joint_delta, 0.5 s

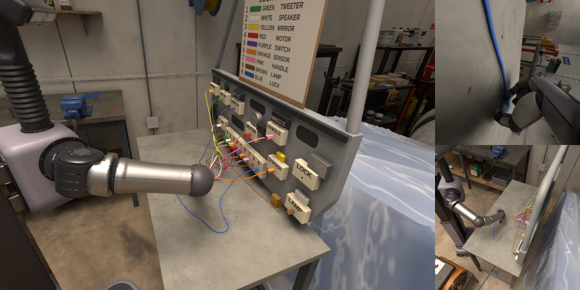R joints 75 41 70 87 -31 -38 -154, 469 1 3, 46 52 -72, -76 65 0, 4, tips 15 26 90, 15 49 91, 5 37 61, -8 34 54. Torso joints 807. Base. Camera -64 -671 673, 69 55 -48, 63 -77 3

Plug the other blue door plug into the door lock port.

R542521496543487497545496t503522486i505479484m500500494r500500497 B500500500
